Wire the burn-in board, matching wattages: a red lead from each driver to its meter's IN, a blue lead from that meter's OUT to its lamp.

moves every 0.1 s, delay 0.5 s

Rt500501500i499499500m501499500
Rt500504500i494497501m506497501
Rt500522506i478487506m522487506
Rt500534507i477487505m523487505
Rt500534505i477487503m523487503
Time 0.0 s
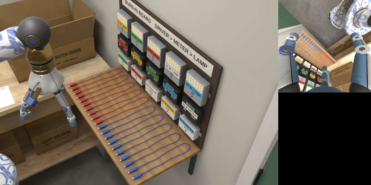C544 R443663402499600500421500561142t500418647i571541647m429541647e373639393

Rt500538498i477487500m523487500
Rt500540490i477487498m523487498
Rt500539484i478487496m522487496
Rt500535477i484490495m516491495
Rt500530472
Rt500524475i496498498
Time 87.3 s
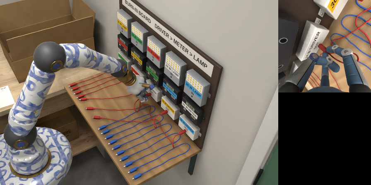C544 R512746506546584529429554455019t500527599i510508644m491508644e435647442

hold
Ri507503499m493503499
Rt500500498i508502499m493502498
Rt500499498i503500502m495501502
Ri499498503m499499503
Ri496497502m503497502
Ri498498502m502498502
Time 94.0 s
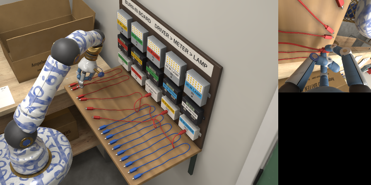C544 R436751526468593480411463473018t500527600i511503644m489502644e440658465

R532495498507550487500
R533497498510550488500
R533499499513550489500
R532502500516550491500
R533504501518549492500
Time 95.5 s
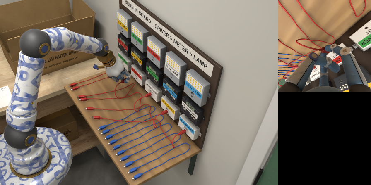C544 R487744528537590524565456562018t500527599i511503644m489502644e421646458

R505500503502500497500
R509501507503499495500
R510501507
R509501505500500498500
R508501505494500496500
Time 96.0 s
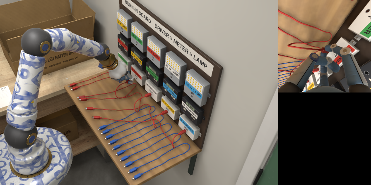C544 R490746530542587527573450547018t500527600i511503644m489502644e420647461

R506500506490500493500
R505501505497500498500
R505500502508500505500
R507500499515500509500
R506500499515500509500
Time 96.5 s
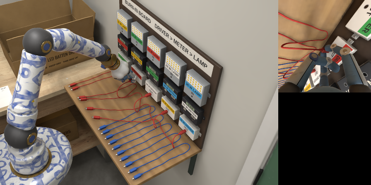C544 R494747532546584529570446546018t500527599i511503644m489502644e421648464

R504500501504500502500
R501500502493500496500
R500500504492500495500
hold
hold
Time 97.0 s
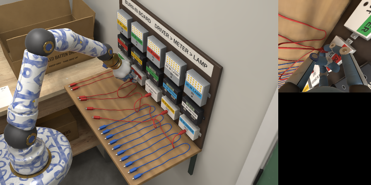C544 R496747533544584531571446544017t500527600i511500642m489499643e423649463

hold
R502501501t500501501i504503499m496503499
Rt500500499i506503499m494504499
Ri506504499m494504499
Ri506504499m494504499
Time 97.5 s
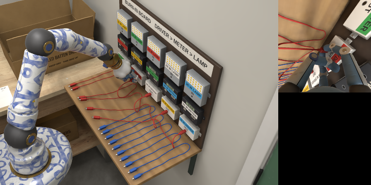C544 R496747533546584530571446545017t500527599i511499642m489499643e422649464

Ri505506503m496506503
Rt500500501i500505504m500505504
Ri496503502m504503502
Rt500501501i497502502m503502502
Rt500501502i499502502m501502502
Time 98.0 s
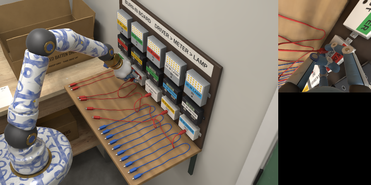C544 R497747534546584530571445545024t500527599i516502641m484502641e423649465

Rt500501502
Rt500500502
Ri500500501m500501501
R500499499499500500500m500501502
R497495497495497504500i500501502m500502502
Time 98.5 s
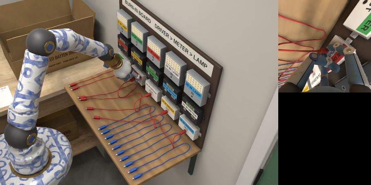C544 R497747534546584530571445545027t500528600i516508645m483509645e422649465

R494489496491492506500i500500501
R492485494487480500500m501500500
R491485493484468493500i500500499m500499499
R491488492480457487500
R491491492477450484500
R492495494476447483500
R494497495476447483500
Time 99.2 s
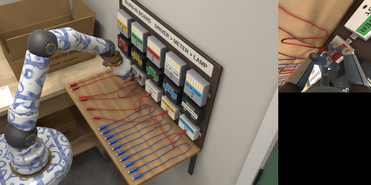C544 R495744532540588526569453555029t500528602i517510647m483511648e424649462

R497498497475447482500
R499499498475447482500
R500500501474447482500
R502501502474448482500
R503503503474449481500
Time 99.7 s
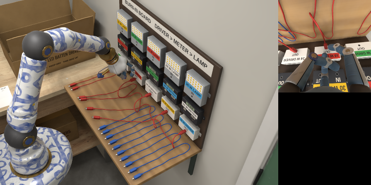C544 R490739529541587526490475596029t500528602i517510647m483510647e423645455

R504505503475449481500
R504509504475451482500
R505512505477456484500
R505514505481464487500
R504513504487474490500
